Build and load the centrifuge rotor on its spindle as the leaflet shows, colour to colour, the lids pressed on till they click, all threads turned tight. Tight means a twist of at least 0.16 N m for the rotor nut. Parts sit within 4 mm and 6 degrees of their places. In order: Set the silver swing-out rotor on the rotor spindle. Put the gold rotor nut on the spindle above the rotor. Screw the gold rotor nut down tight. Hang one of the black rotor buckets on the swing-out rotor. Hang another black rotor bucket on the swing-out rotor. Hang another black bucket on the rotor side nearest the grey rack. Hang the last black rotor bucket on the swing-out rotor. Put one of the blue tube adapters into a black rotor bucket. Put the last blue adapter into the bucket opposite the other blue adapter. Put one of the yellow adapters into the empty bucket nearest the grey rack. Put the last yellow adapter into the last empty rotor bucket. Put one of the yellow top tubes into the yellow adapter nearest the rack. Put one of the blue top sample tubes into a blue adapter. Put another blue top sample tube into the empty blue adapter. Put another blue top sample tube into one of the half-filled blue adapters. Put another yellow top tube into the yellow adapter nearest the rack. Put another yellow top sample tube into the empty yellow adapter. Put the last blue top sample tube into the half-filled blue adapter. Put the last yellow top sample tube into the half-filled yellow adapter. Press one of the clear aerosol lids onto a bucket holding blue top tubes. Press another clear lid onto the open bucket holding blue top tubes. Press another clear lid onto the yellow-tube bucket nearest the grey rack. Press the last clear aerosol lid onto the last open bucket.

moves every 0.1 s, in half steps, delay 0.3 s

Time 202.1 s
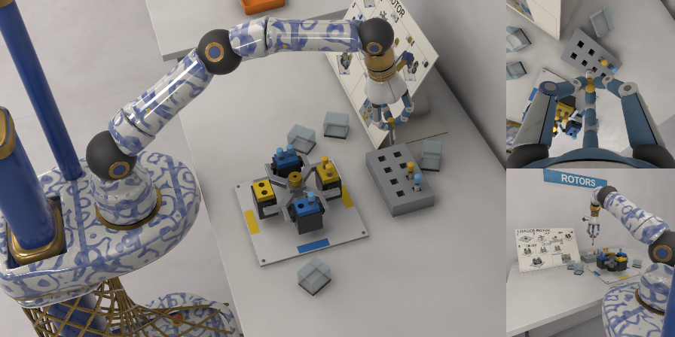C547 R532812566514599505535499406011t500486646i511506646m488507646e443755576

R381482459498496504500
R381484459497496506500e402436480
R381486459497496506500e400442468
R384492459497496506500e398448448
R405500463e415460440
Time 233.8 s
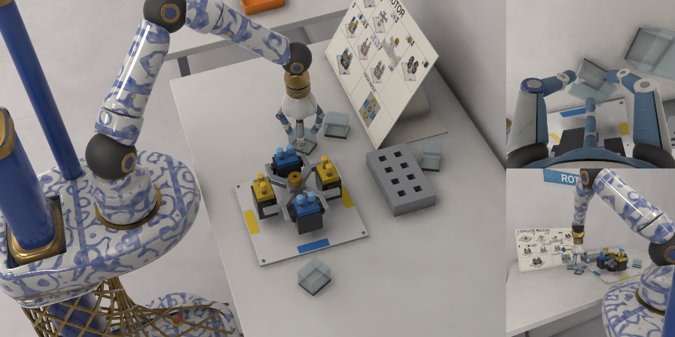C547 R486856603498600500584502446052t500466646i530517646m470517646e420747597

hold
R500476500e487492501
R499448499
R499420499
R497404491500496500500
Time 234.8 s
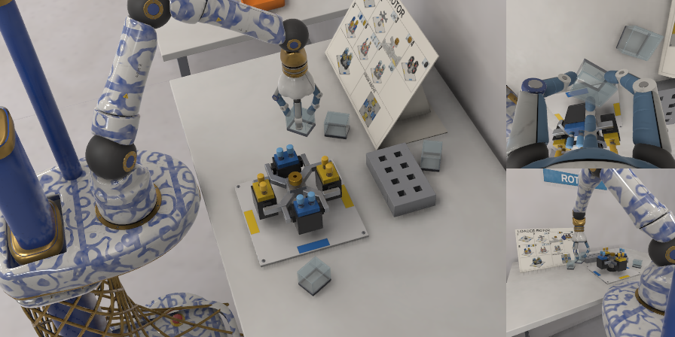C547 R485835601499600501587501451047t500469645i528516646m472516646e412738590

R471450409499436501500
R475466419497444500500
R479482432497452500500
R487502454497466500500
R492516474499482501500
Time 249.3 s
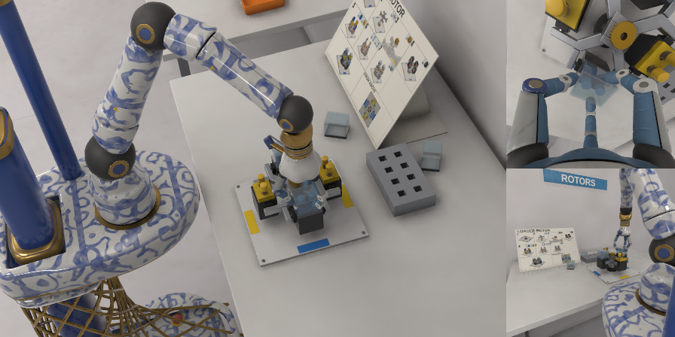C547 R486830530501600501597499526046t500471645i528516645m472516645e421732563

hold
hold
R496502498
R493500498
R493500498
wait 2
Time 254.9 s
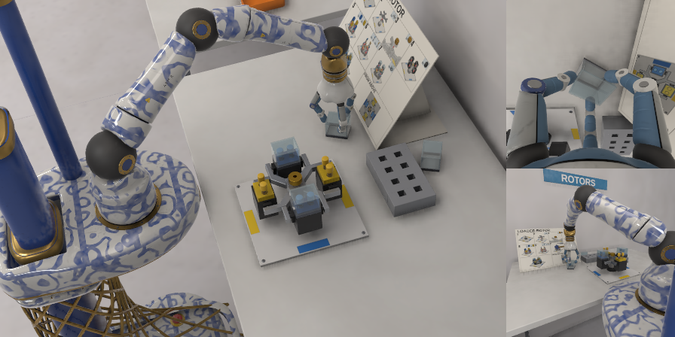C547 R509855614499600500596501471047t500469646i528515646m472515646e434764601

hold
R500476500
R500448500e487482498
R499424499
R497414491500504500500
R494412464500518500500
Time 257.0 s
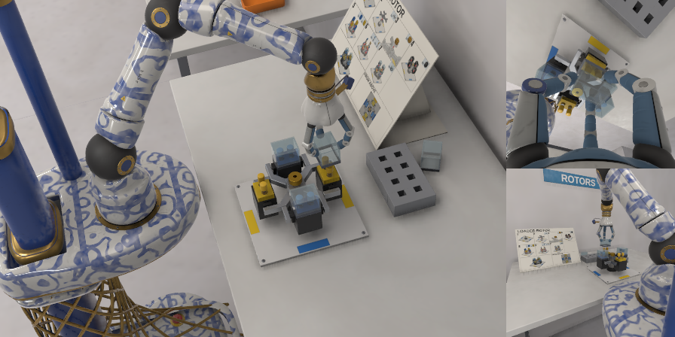C547 R500817556501600501528501404046t500470645i528515646m472515646e424740582

hold
hold
R503502500
R504508502499502501500
R503512500
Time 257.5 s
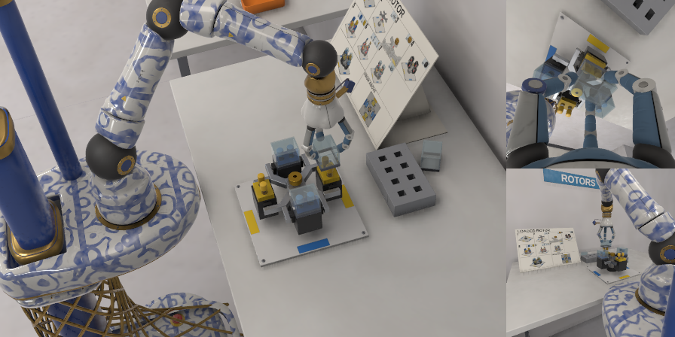C547 R500818555500600500528500404046t500470645i528516646m472515646e424741582

R500512500
R500510500
R500510500
R500510500i468485483m532485483
R499510501
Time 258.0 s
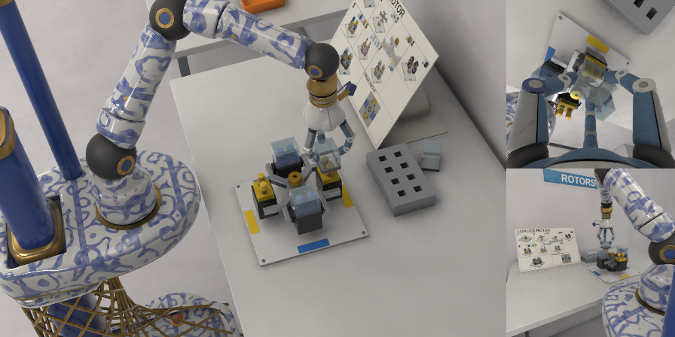C547 R500820555500600500527500404046t500470645i528516646m472515646e425742583

R499512501
R500512500
R501512499
R500510500
R500510500
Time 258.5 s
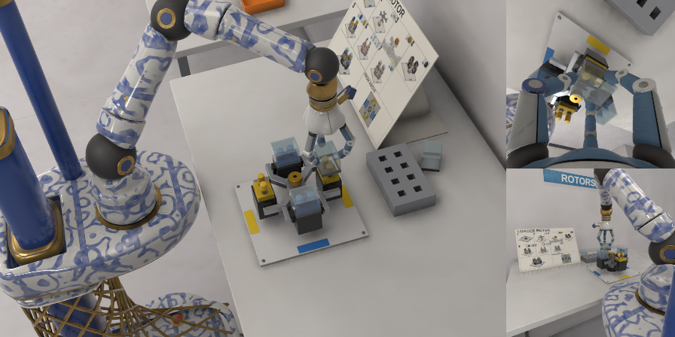C547 R500824556500600500527500404046t500470645i528516646m472516646e426743584

R500510500
R500510500
R500510500
R499512499
R499512499
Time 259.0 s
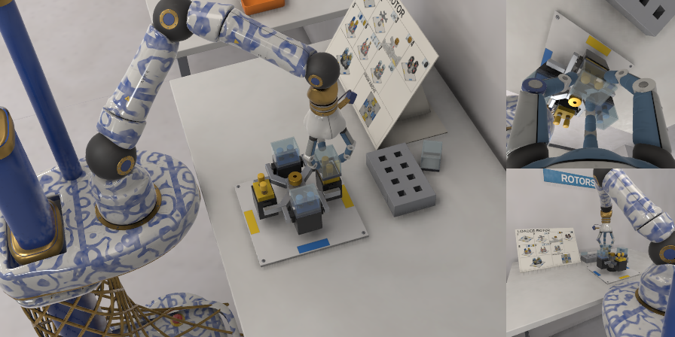C547 R500827555500600500527500404046t500470645i528516646m472516646e427743584

R499510501i468486483m532486483
R499510501
R500512500
R500512500
R500516500
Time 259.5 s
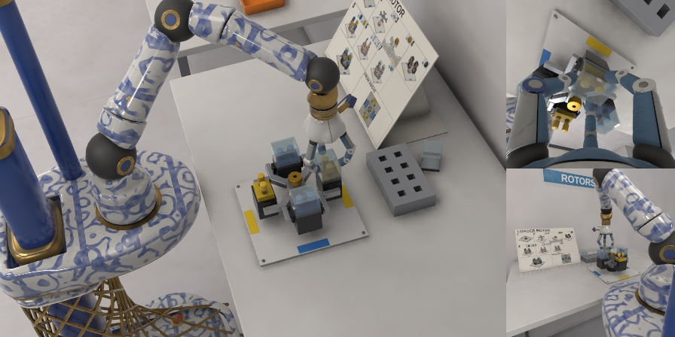C547 R500830555500600500527500404046t500470645i528516646m472516646e427744584

R500520500
R500524500i470483484m530483484
R503500500500500500500
R501498499
hold
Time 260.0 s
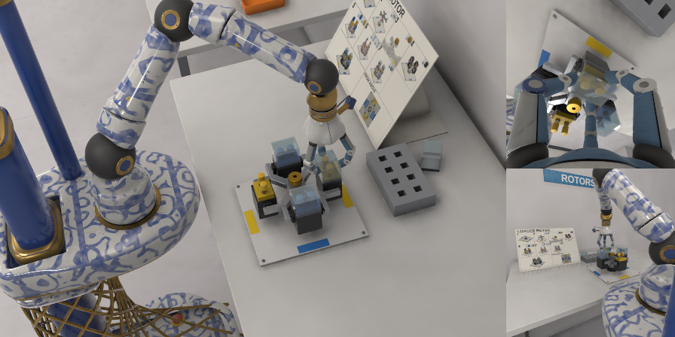C547 R500831555500600500527500404046t500471644i528516645m473516645e428744584

hold
hold
hold
R500500500
hold
hold
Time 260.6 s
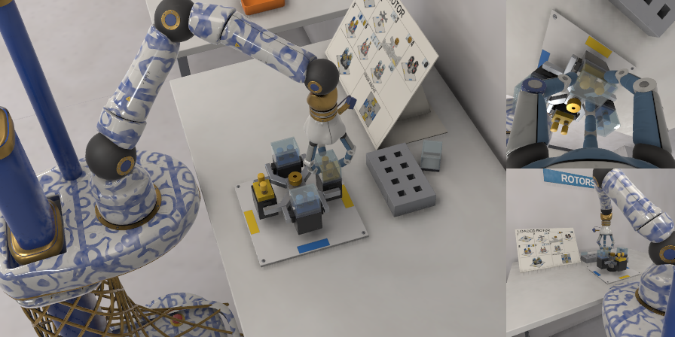C547 R500830555500600500527500404046t500470645i528515645m473515645e427744584

hold
R500500500
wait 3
Rt500519492i472485487m527485487
R500502500t500509497i487493496m513493496
R500502500499500501500t500499500i500500501m500500501
Ri501500500m499500500
Rt500499500i501501500m499501500
Rt500498500i501501499m499501499
R500502500t500496500i502502500m498502500
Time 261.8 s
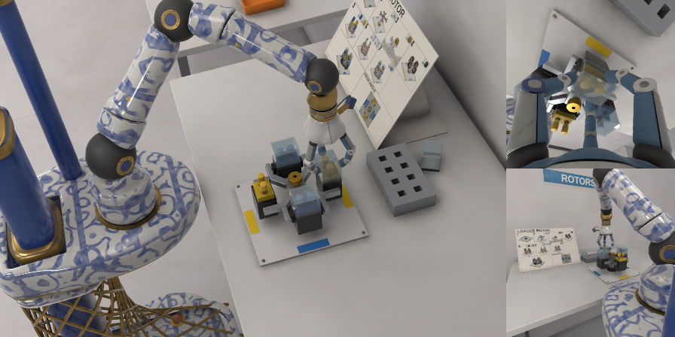C547 R500830555500600499527499404049t500469645i530516646m471516646e428744584

Rt500490501i508505500m492505500
Rt500491501i508505501m492505501
Rt500493501i505504501
hold
R501486501t500494500i503503500m496503500
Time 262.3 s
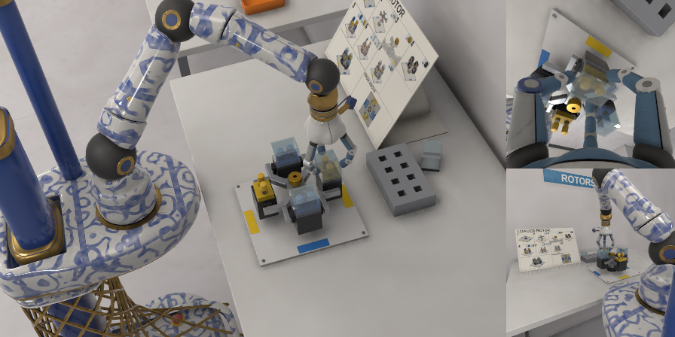C547 R500831555500600499527499404057t500464645i533518646m468518646e428744584

R504464502501500499500t500492500i506504500m494504500
R520448506502500496500
R541444514502500493500i504502500
R567460524502498487500
R592486534502498482500
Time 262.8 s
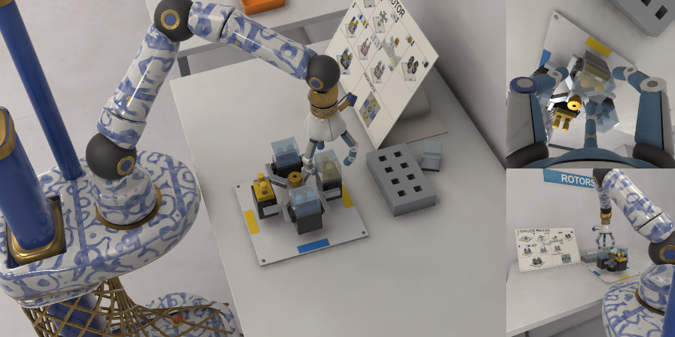C547 R501827556500600499527499404077t500453646i540523646m460523647e427743584

R608510538505498479500
R613530541505498476500
R612542540505498476500e555562503
R609548540505498476500
R611552538505498476500
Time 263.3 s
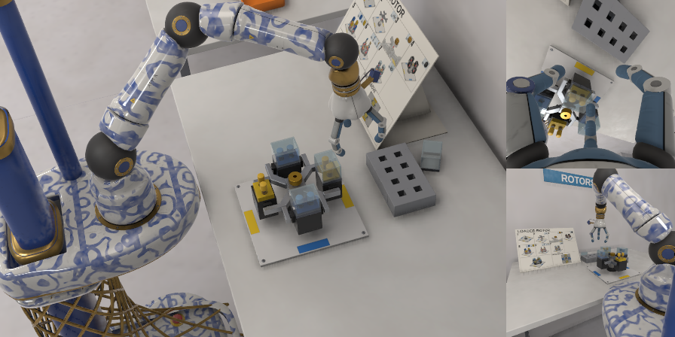C547 R520820563512599501528498404085t500450646i544525646m456525647e434749582

R611552538505498476500
R605556535503498477500
R597560532503498477500
R574558526503498480500
R543550514
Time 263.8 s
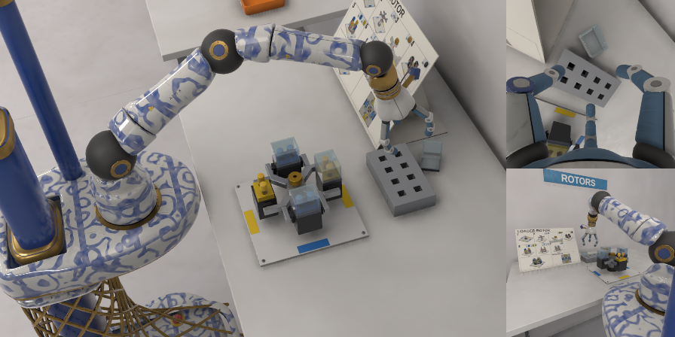C547 R552833575532595505529495404085t500450646i544525646m456525646e453772578

R520534506502498493500
R508516503
hold
R501500499
hold
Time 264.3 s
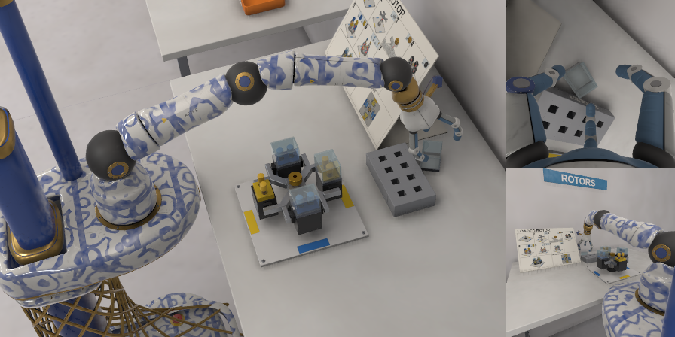C547 R566846579541591507530493405085t500450646i544525646m456525646e459784575

hold
hold
R503516500
R507532499501500499500
R510538499
R508532500
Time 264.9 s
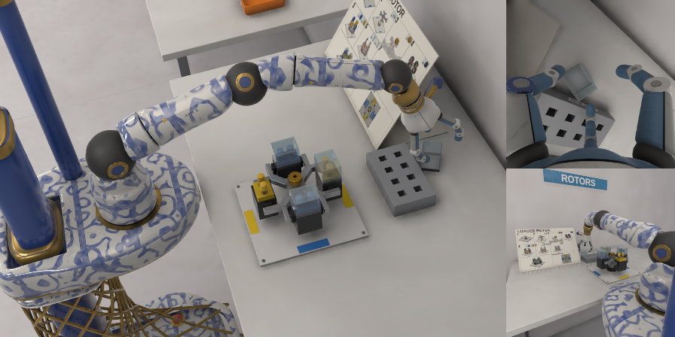C547 R566846579542591507530494405085t500450646i544525646m456525646e459784575

R504518502
R501506501
hold
R500500500
Rt500509500
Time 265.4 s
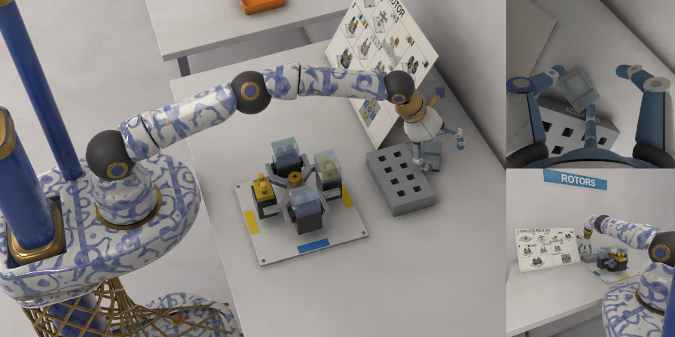C547 R568854579542591507530494405085t500450646i544525646m457526647e461790573

Rm508495500
hold
Rm508495500
Rm508495500
Rt500501501m508495500
Rt500502501
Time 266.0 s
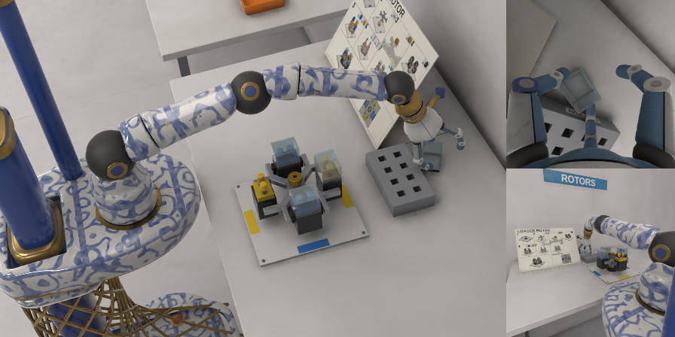C547 R568854579542590507530494405075t500458646i544525646m463522647e461790573

Rt500504501
Rt500507500
Rt500508499
Rt500508498
hold
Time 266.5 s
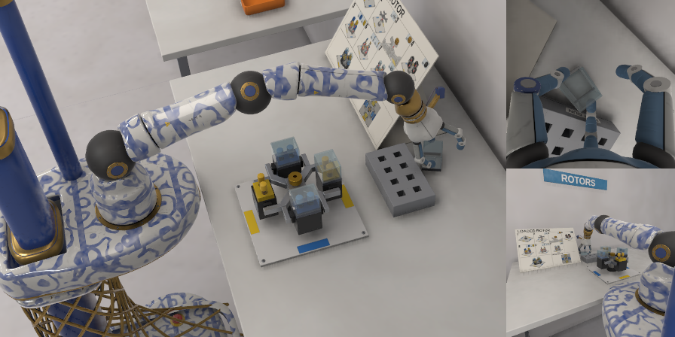C547 R568854579542590507530494405072t500458648i544525646m467521647e461790573

hold
R500478497
R500458492497500500500
R501444480494500497500
R499442473493498496500
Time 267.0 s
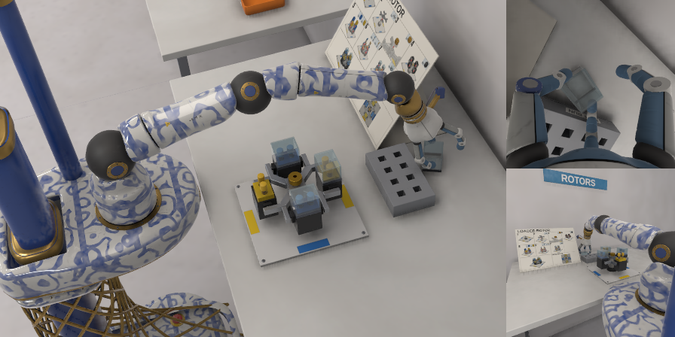C547 R568852579542590507530494405071t500461647i544525646m467523648e461789573

R479452478493498498500
R456462492e458434551
R428474511499502501500
R409484523503502503500
R399492530504502504500
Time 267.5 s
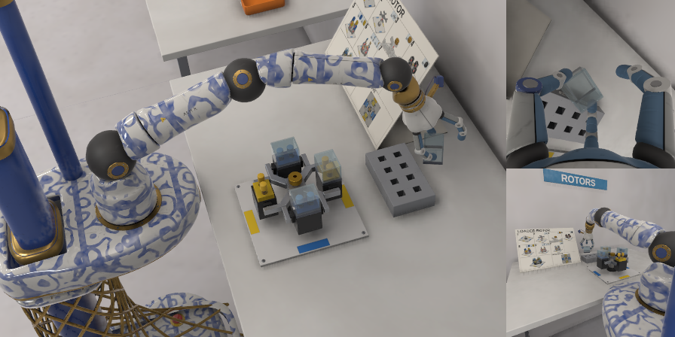C547 R566840574544590504531489406071t500461647i544525646m467523648e458781574

R397496531504502507500
R400500534
R403506537503502506500
R408520546e435464534
R418534553503502503500e444478534
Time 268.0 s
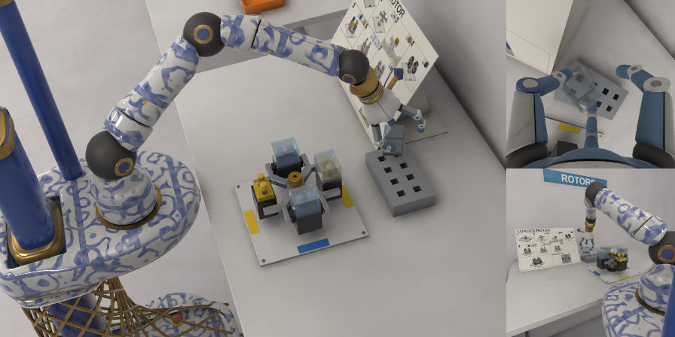C547 R541837581542590506530492405071t500461647i544525646m466523648e440759589

R433548558501500501500
R446552554500498500500
R462542541
R475530529500500500500
R487520515
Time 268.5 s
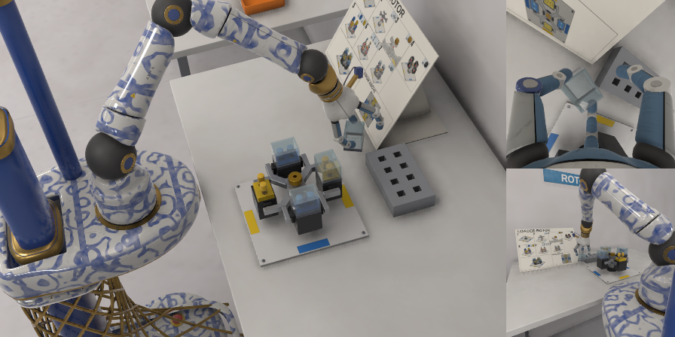C547 R519846595542591507529494405071t500461647i544525646m466523648e422750598

R497516506
R500512500
R501508499
R500504500
R500502500
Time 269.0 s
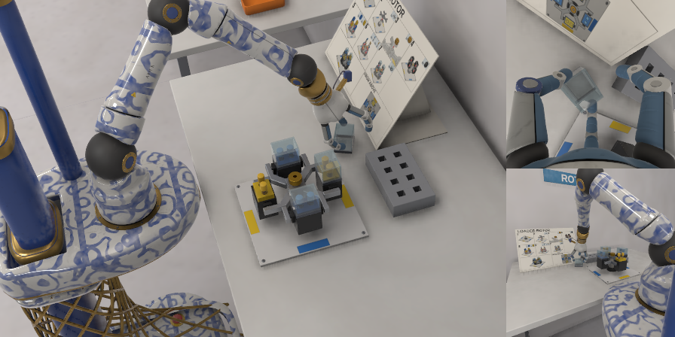C547 R516852599542591507529494405071t500461647i544525646m466523648e421751600

hold
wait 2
R500500500t500499500m502497500
R500500500499498499500t500501500m501500500
Rt500499500i501501500m499501500
R497500500500500500500t500499500i502501500m498501500
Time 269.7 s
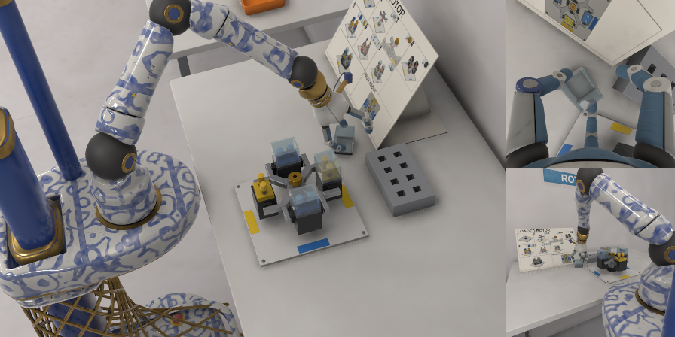C547 R516853599542591507529494405071t500461647i544525646m466523648e422751600

Rt500498500i503502500m497501500
R500500500t500497500i503502500m497501500
Rt500491500i506503500m491503499
Ri504502500m492502499
Ri501501500m494501499
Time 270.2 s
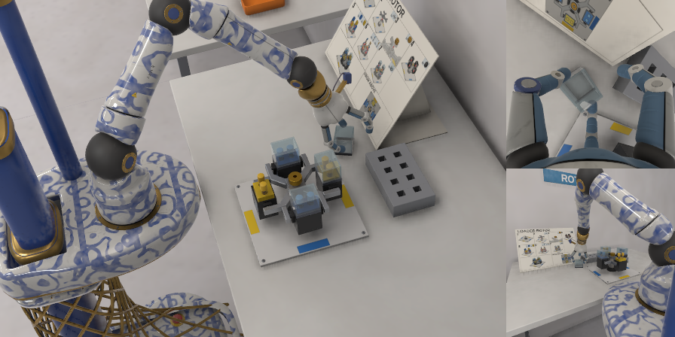C547 R516853599542590507530494405076t500458647i546526646m464524648e422751600

R499496499t500504500i497498500m503496499
R493480498t500505500i492495500m503497500
R490462498t500505500i490494500m504497500
R490454498501502501500i497498500m503498499
R492460497501504504500t500509498i491495499m512493498
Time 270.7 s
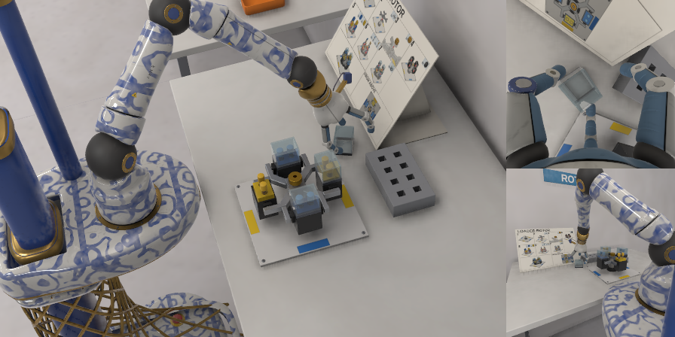C547 R515852599542590507530494405082t500453647i546527647m459524647e421750600

R494472500503510509500t500501500i497498500m501499500
R499486501504518516500t500505499i492495499m506496499
R500496503505528526500t500496501i500500501m495503501
R500498503506536533500
R498500504505542534500
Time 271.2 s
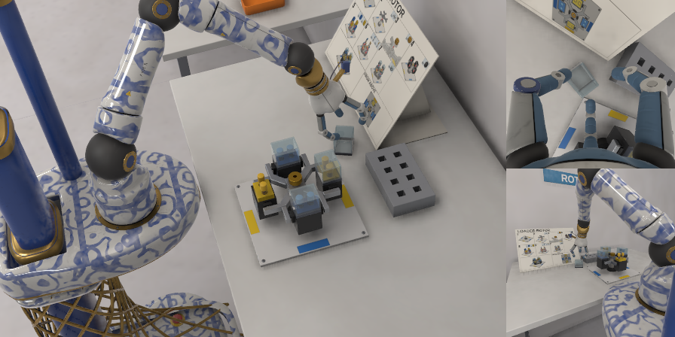C547 R513843599537593506523498403067t500459646i537521646m465520646e417749600

R498504504503544535500i501501500m498501500
R500510503502538531500
R500518503499530525500
R499524501500520517500
R499528501500512508500e520530506
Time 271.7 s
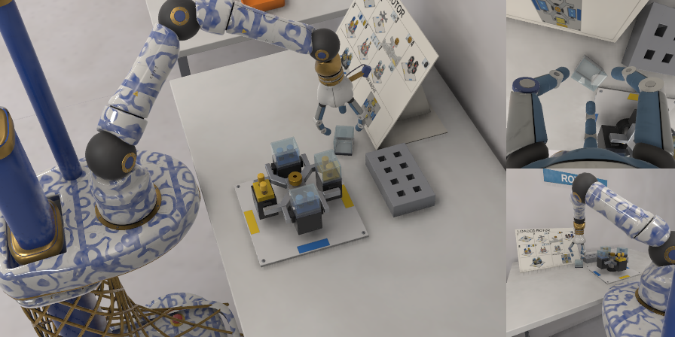C547 R512844600509600501487503401072t500456647i538522647m462522647e428760603

R500518500500506503500
hold
hold
hold
hold
